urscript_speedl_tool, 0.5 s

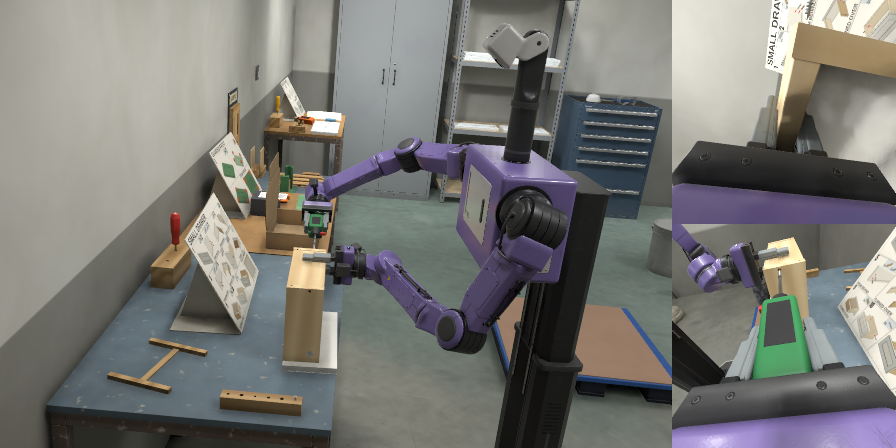R -14 671 1857, 0 24 -97, -100 0 0, 46. L -30 668 1582, -100 0 0, 0 100 0, 19. Base. Camera 878, 2 33 94, 100 -7 0

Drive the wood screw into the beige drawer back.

speedl(in_tool([-0.001, 0.000, 0.003, 0.00, 0.00, 0.00]), a=5) # right
rq_move(157) # right
speedl(in_tool([0.000, 0.000, 0.000, 0.00, 0.00, 0.00]), a=5) # left
rq_move(255) # left
set_base([0.000, 0.000, 0.000])
